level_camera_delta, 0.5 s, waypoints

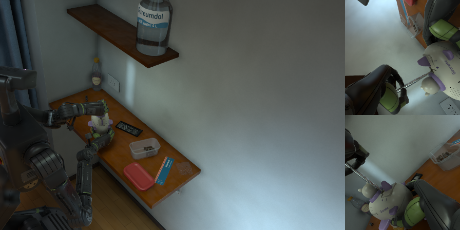R -227 1191 1293, -30 11 95, 96 3 29, 73, tips 16 3 125, 21 92 126, 4 90 125, -12 85 121, -28 104 102. L -220 1032 1311, 23 17 96, -97 -6 25, 0, tips 18 -34 107, 19 -52 107, 7 -45 62, -10 -44 56, -22 -42 51. Base. Camera 1271, 9 62 78, 99 -14 0

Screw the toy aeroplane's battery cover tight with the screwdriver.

R501501500500500500485t504554487i499463495m501480497r500500500l500501499 L500502501501486500500t500486493i504517484m500500500r500500499l500500500 B500500500
